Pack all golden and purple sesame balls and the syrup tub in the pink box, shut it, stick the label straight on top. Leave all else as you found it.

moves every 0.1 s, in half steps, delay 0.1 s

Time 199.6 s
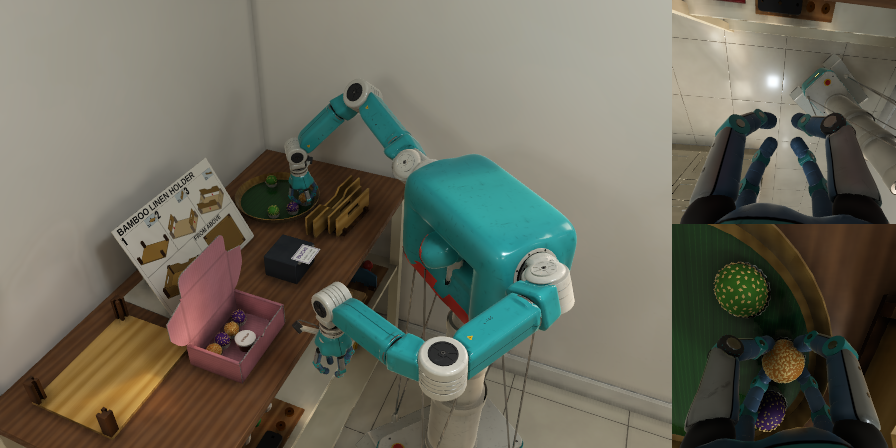C537 R467812698509599515544510411030t500478622i522500622m500521622r479500622e517710688 L494793495500600500456500590026t500520623i519500623m500481623r481500623e548737447

R503474501
R499454492m500495499
R494440479r505500498
R491436457t500503499
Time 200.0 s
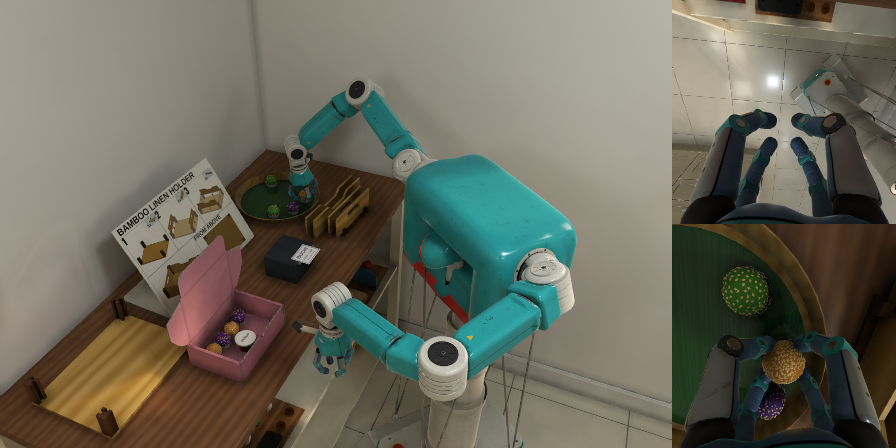C537 R467807698508599515544510411030t500478622i522500622m500521622r479500622e519708688 L494793495500600500456500590026t500520623i519500623m500481623r481500623e548737447

R485442429500502500500
R480452409
R477460400
R479466395499502503500i496500499
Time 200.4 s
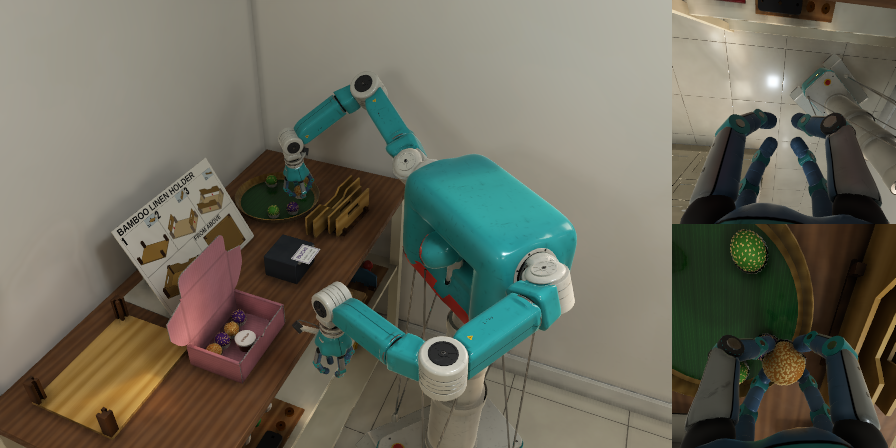C537 R464795684508599515543510410029t500478622i522500622m500520622r479500622e521705688 L494793495500600500456500590026t500520623i519500623m500481623r481500623e548737447

R481470394
R483474393
R485478393
R487480392501502502500
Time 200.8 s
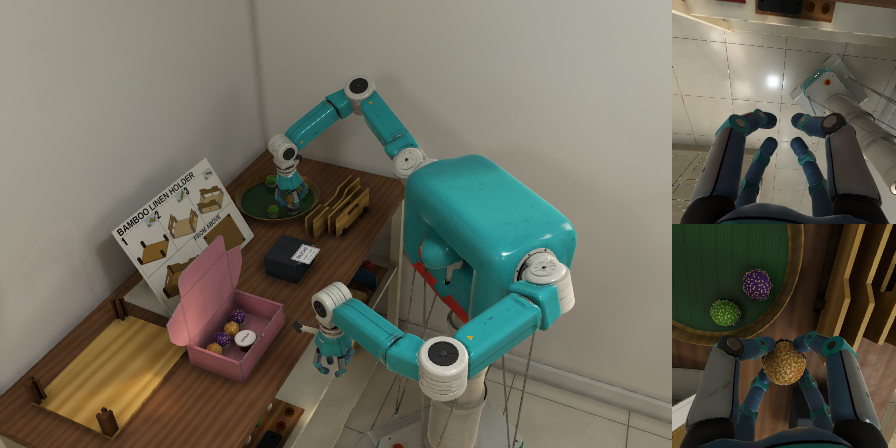C537 R459789661507599515542511410029t500478622i522500622m500520622r479500622e515709686 L494793495500600500456500590026t500520623i519500623m500481623r481500623e548737447

R487482392
R488484390499502503500e440522464
R488486390499502503500
R489488391
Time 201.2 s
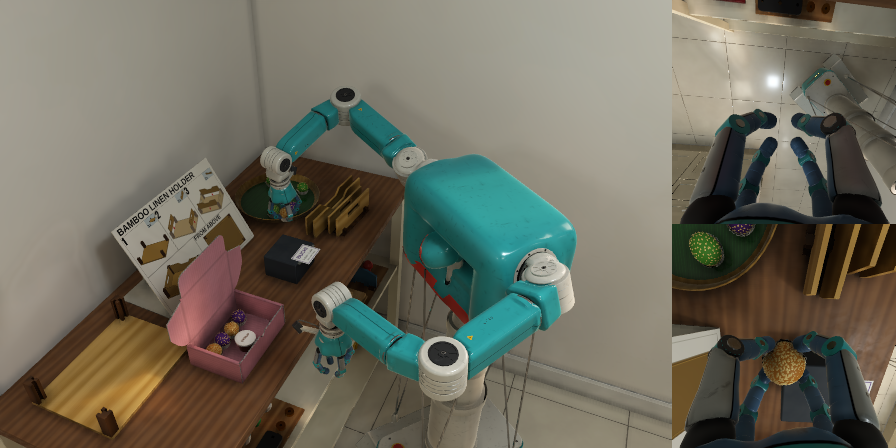C537 R456786638506599515541512409029t500478622i521500622m500520622r479500622e502714680 L494793495500600500456500590026t500520623i519500623m500481623r481500623e548737447

R489490391499502503500
R489490391
R489492391
R488492390
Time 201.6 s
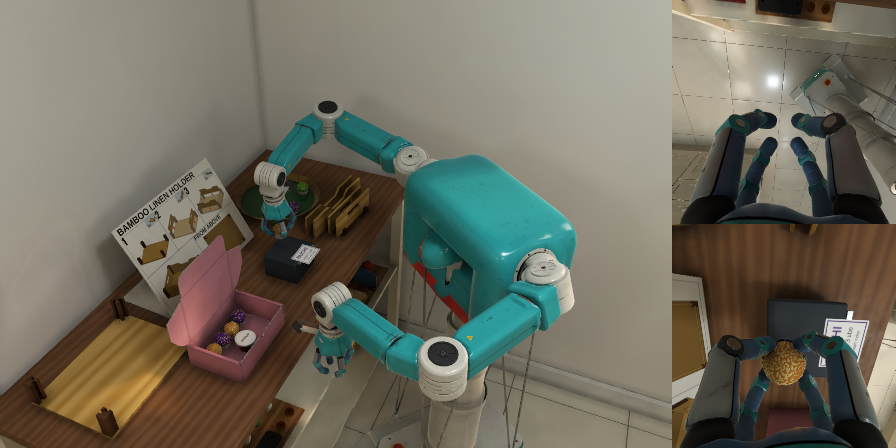C537 R453784614504599515539512409029t500478622i521500622m500520622r479500622e489719668 L494793495500600500456500590026t500520623i519500623m500481623r481500623e548737447

R488494390e447516411
R487494392e454512408
R487494392499500503500e462508405
R484494391e468512399 Le500502500
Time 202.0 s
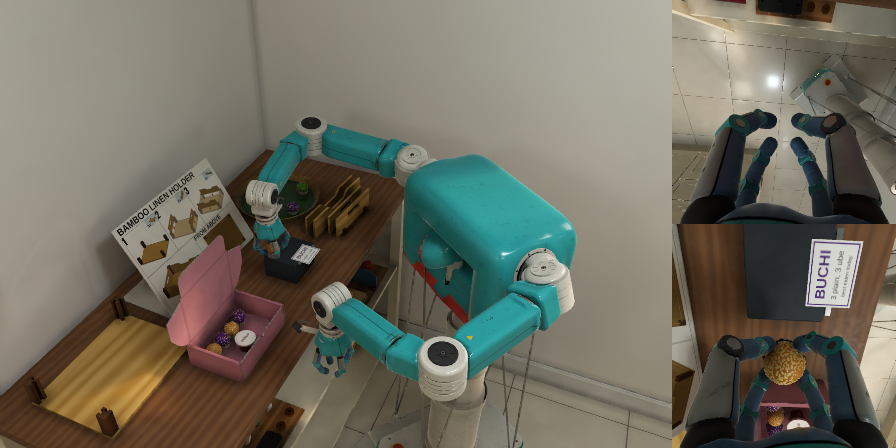C537 R450783590504599515539512409029t500478622i521500622m500520622r480500622e477723649 L494793495500600500456500590026t500520623i519500623m500481623r481500623e548737447

R483492392
R481494392499502503500
R477496394
R476498396
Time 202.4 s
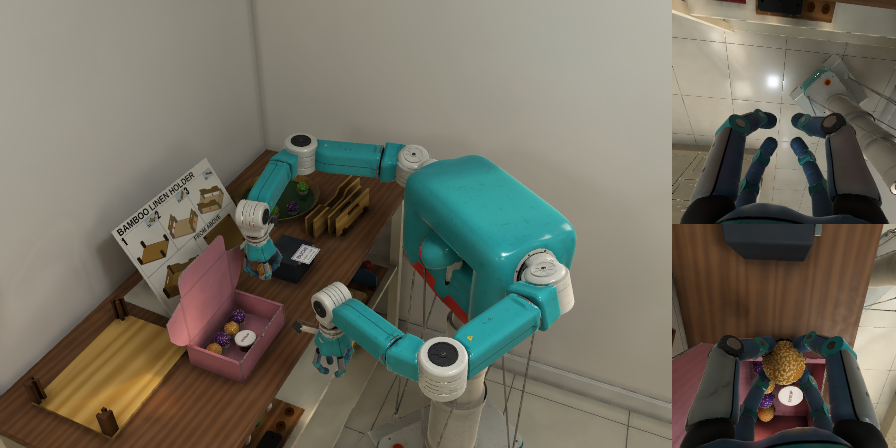C537 R446782567503599515539512409029t500478622i521500622m500520622r480500622e471725627 L494793495500600500456500590026t500520623i519500623m500481623r481500623e548737447

R476500402499500503500
R482514426
R489530457
R494530483
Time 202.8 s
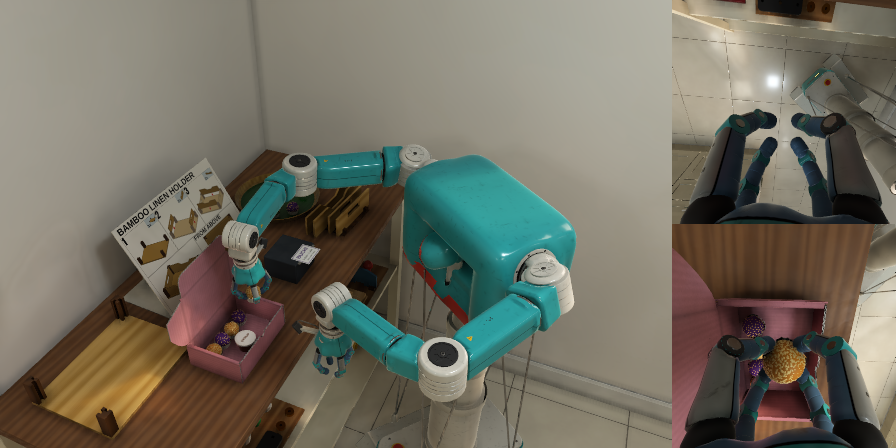C537 R441783547502599515538513408029t500478622i521500622m500520622r480500622e473728604 L494793495500600500456500590026t500520623i519500623m500481623r481500623e548737447

R499514496
hold
hold
hold
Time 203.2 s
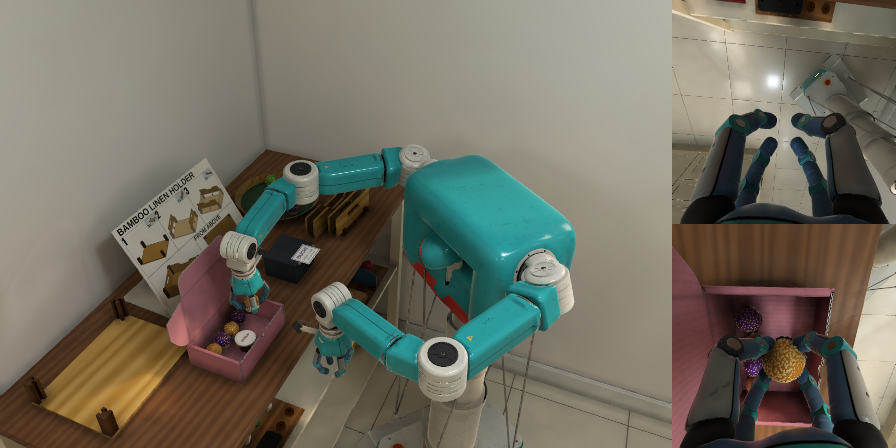C537 R440788544502599515538513408029t500478622i521500622m500520622r480500622e473730601 L494793495500600500456500590026t500520623i519500623m500481623r481500623e548737447

R501498502
hold
hold
R503496501
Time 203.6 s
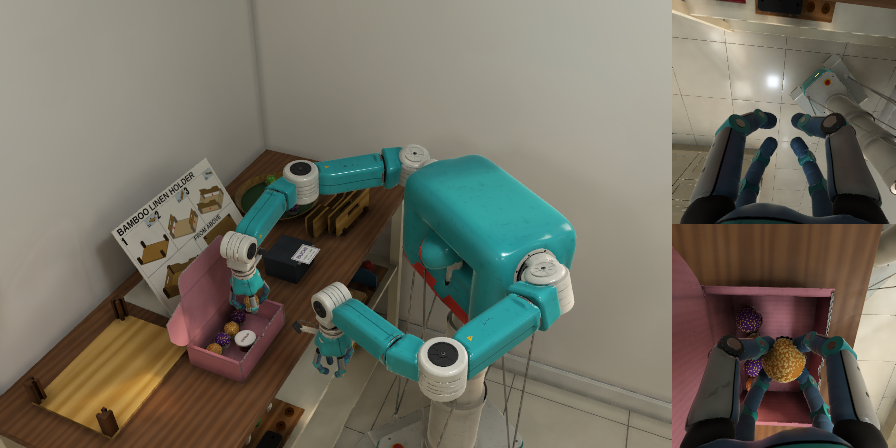C537 R440788544502599514538513408029t500478622i521500622m500520622r480500622e473730601 L494793495500600500456500590026t500520623i519500623m500481623r481500623e548737447

Rt500503499
hold
hold
Rt500503499
